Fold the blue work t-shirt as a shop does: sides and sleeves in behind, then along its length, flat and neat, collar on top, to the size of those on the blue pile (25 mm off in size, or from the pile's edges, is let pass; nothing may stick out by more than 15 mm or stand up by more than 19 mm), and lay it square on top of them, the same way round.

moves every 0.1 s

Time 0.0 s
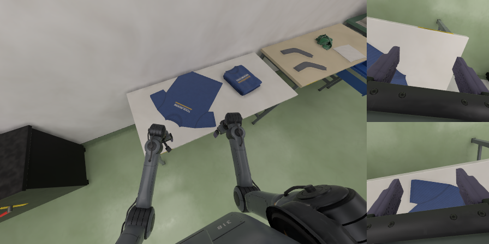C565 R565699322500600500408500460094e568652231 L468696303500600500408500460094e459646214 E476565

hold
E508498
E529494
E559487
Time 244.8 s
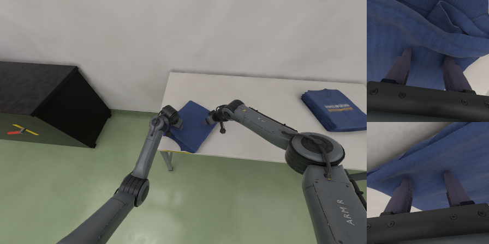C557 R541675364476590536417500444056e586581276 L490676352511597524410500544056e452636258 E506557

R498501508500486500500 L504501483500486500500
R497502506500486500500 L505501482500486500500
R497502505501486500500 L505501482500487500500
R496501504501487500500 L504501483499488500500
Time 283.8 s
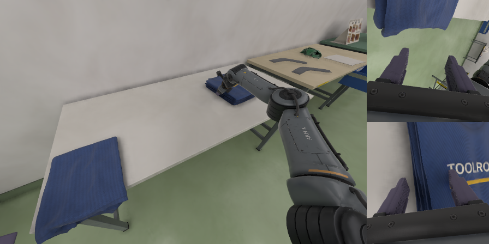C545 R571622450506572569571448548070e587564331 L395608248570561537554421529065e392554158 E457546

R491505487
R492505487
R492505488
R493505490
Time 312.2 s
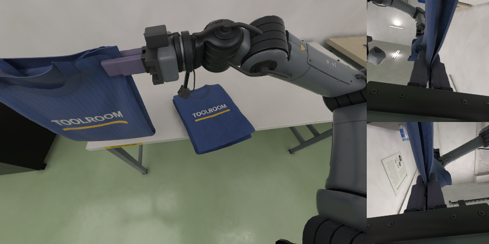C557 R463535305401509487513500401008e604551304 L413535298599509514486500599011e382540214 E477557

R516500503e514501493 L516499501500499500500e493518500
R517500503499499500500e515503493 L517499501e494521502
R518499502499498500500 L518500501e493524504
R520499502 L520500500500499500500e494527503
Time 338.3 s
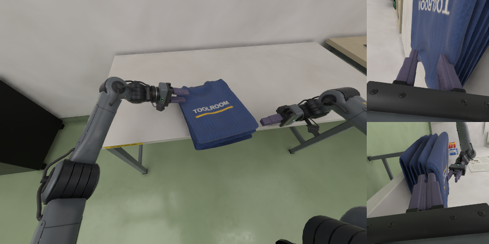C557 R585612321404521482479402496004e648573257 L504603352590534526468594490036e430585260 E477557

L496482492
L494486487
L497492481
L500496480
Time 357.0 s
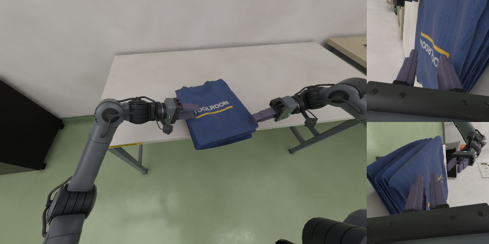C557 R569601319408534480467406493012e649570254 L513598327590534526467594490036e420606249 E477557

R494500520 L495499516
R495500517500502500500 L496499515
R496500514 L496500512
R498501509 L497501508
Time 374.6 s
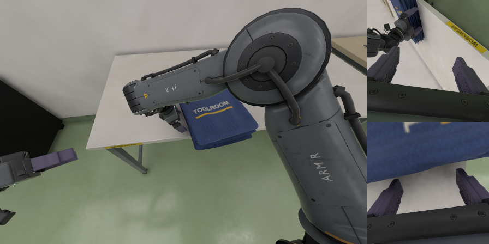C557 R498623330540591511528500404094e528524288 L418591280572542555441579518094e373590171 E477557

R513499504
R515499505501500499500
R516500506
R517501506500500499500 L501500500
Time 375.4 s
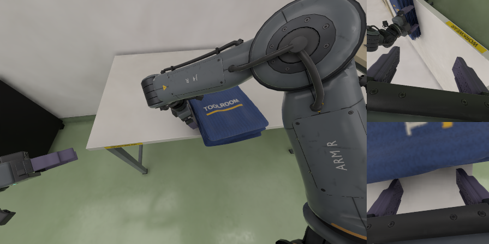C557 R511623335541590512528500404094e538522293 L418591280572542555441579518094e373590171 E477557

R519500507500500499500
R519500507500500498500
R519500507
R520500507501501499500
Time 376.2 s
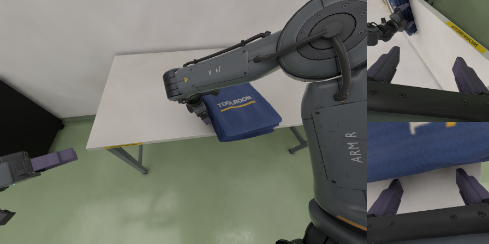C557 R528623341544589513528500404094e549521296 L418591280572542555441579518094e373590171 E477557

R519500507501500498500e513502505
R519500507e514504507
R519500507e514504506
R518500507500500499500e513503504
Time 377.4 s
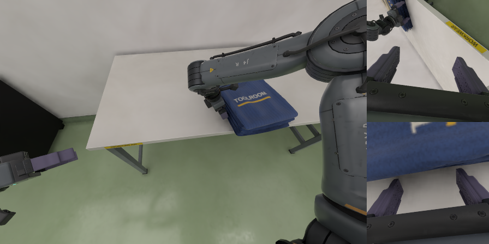C557 R549623348547587514528500404094e565524301 L418591280572542555441579518094e373590171 E477557

R509500503e506502502
R507500503e505501501
R504500502e503501501
hold
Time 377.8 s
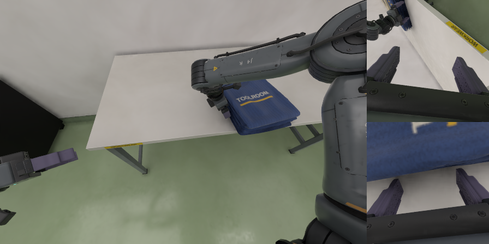C557 R551623349547587514528500404094e567525301 L418592280572542555441579518094e373590171 E477557

hold
hold
R503500501
R507500502
R509500503501500499500
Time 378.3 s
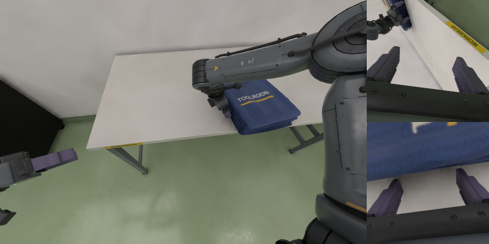C557 R553624350548587514528500404094e569525301 L418592280572542555441579518094e373590171 E477557

R510500504
R511500504e509504502
R512500504500500499500e511506503
R514500505
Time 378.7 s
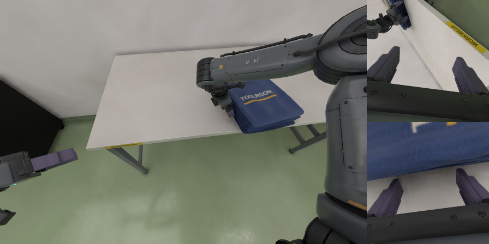C557 R557623351549586514528500404094e572526302 L418591280572542555441579518094e373590171 E477557

R514500505
R515500506e511504501
R516500506500500499500e512506502
R517500506e511505502
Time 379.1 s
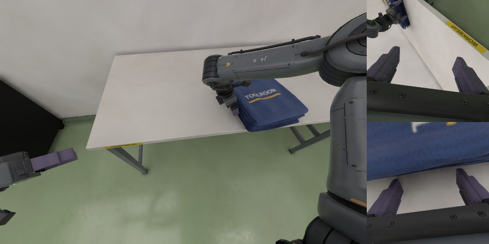C557 R563623354549586514528500404094e577527302 L418591280572542555441579518094e373590171 E477557

R517500506501500499500e511504501
R518500506e512505501
R519500507500500499500e512505501
R519500507e511505501
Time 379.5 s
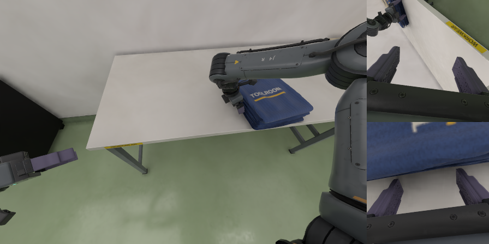C557 R571623357550585515529500404094e582529302 L418591280572542555441579518094e373590171 E477557

R520500507501501498500e512506501
R520500507e512506500
R520500508500500499500e512506500
R521500508500500499500e513506499
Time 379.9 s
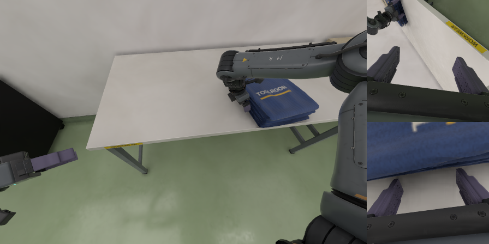C557 R580623360552584515528500404094e588532303 L418591280572542555441579518094e373590171 E477557

R521500508e512505499
R521501508501500499500e512506499
R520501509e512506499
R520501508e512506499
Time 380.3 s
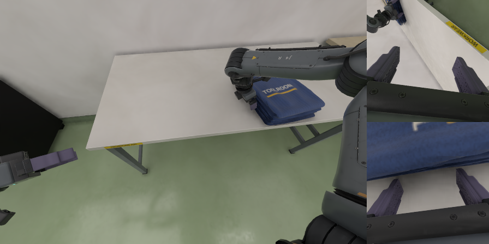C557 R589624363552584516528500404094e593534302 L418591280572542555441579518094e373590171 E477557

R521500508501500499500e511506499
R522500508e510506499
R522500508500500498500e509506499
R521500507e508506500
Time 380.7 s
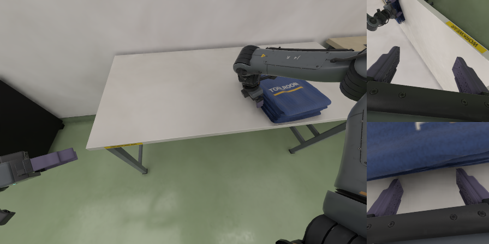C557 R598624367554583516529500404094e598537302 L418591280572542555441579518094e373590171 E477557

R520499507e508505499
R520499506501501499500e508505499
R520499506501501498500e507505499
R520499506500500498500e506504499
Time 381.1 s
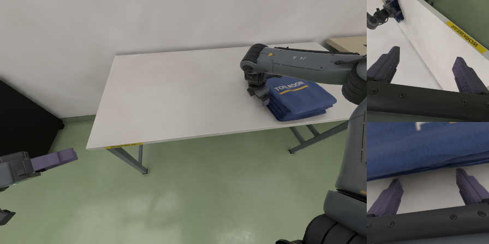C557 R606623370555582516528500404094e601539301 L418591280572542555441579518094e373590171 E477557

R519500507e506505499
R518500507500500499500e506505499
R517500506501500499500e506505499
R516500506501500499500
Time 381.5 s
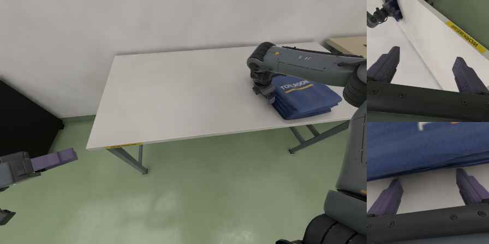C557 R614623372556581516528500404094e604541300 L418591280572542555441579518094e373590171 E477557

R516500506
R516500506500500499500
R515500505
R513500505
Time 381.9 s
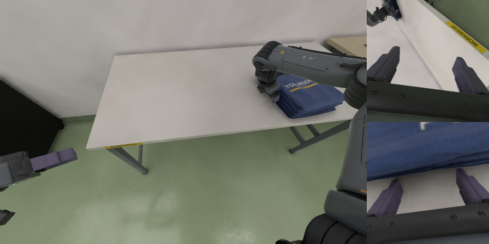C557 R621623375557580517528500404094e605542300 L418591280572542555441579518094e373590171 E477557

R512500505501500499500
R511500504
R510500503500500499500
R509500503
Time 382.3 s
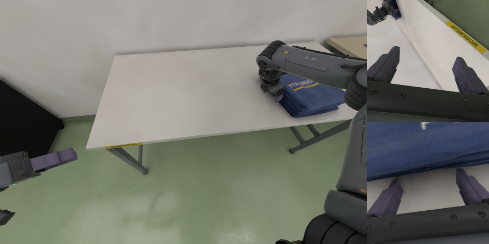C557 R625623376558580517528500404094e606544300 L418591280572542555441579518094e373590171 E477557

R507500503e504506500
R505500502
hold
hold
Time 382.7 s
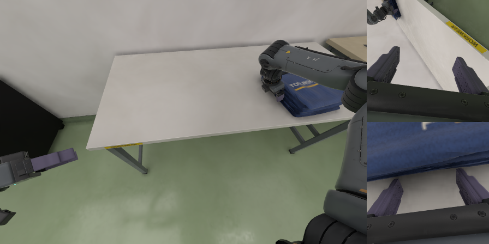C557 R628624377558579517528500404094e607545300 L418591280572542555441579518094e373590171 E477557

hold
E491495
E468482
E441467
E425458
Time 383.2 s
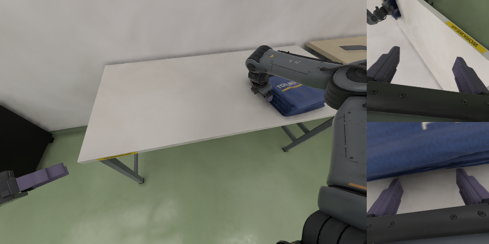C553 R611625390556579523539500408094e599547311 L413593269566542562439579511094e380591156 E471554

E432461
E457475
hold
hold
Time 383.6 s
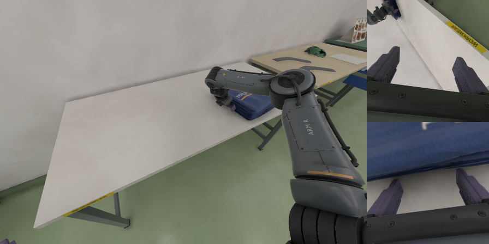C546 R572627409549579535559500419094e578549329 L407595247550542576438579497094e401594129 E458546

hold
hold
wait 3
L500498500
Re500498501 L500496500e501494498
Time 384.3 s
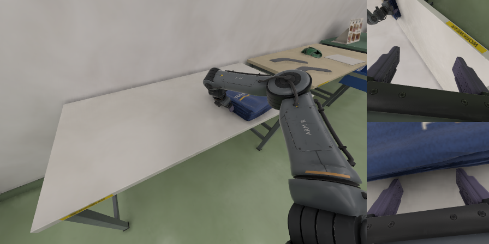C546 R570627409549579536559500419094e578549330 L407595246549542576438579496094e401594129 E457546

R500501500 L500495500e501491497
Re499496501 L500493500e501491498
Re499495501 L500491500e500491500
Re499493502 L500488500e500488500
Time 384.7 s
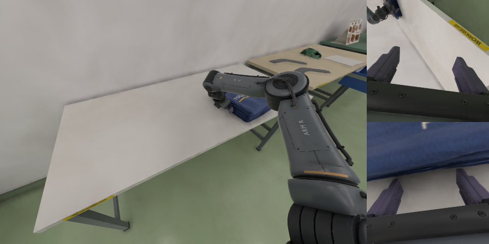C546 R570631409549579536559500419094e577551331 L407595246549542576438579497094e401593128 E457546

Re499492502 L500487500e500487500
Re498491502 L500485500e500485499
Re497491502 L500483500e500483499
Re497491502 L500482500e500483500
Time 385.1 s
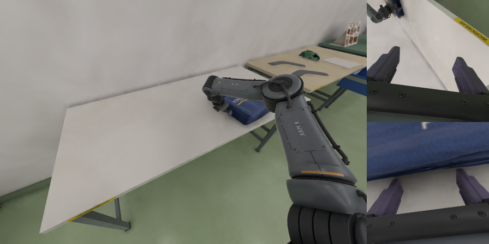C546 R570637409549579536559500419094e576553331 L407595246549542576438579497094e401593128 E457546

Re498491502 L500481500e500483501
Re497491503 L500480500e500482500
Re497491502 L500479500e500481500
Re496491502 L500480500e500482501
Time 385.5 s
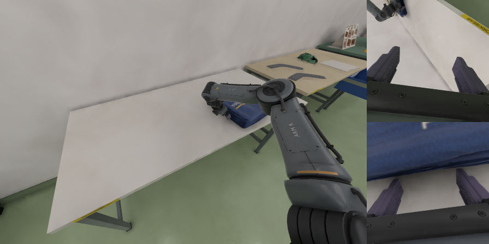C546 R570645409549579536559500419094e575557332 L407594246549542576438579497094e401593128 E457546

Re496491502 L500480500e500481500
Re496491502 L500481501e500482500
Re496492502 L500482500e500483500
Re496492502 L500484500e501483500
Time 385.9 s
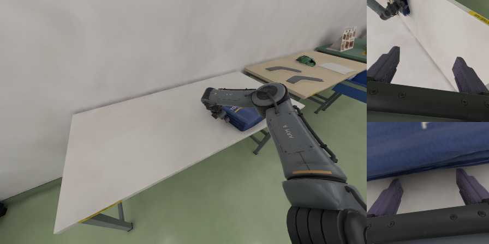C546 R570653409549579536559500419094e573561333 L407593246549542576438579497094e401592129 E457546

Re495491502 L500482500e501481499
Re494491502 L500480500e500480499
Re495493501 L500482500e500482500
Re495493501 L500482500e500483500
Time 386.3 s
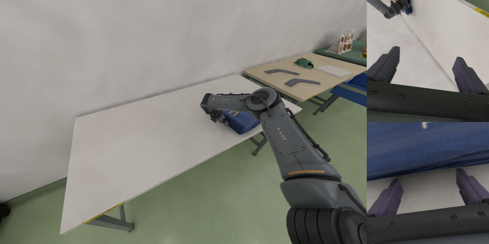C546 R570662409549579536559500419094e570566334 L407593246549542576438579496094e401592128 E457546

Re495493501 L500483500e500484500
Re495494501 L500485500e501484500
R500499500e494493501 L500485500e501482499
Re494493500 L500485500e501481498
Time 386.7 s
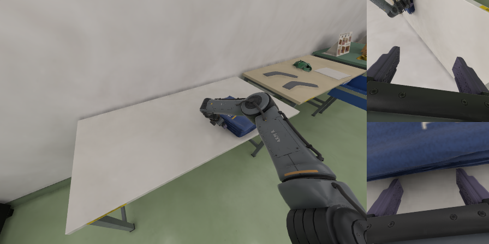C546 R570669409549579536559500419094e568571334 L407594246549542576438579496094e401593128 E457546

Re494494500 L500487500e501483498
Re495495500 L500488500e501487499
Re496497500 L500490500e501490500
R500499500 L500492500e500493501
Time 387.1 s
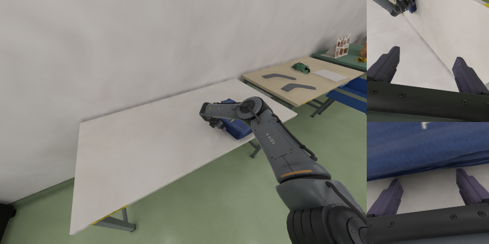C546 R570676409549579536559500419094e566576334 L407595246549542576438579496094e401593128 E457546

L500494500e500495500
Le500497500
L500498500
hold
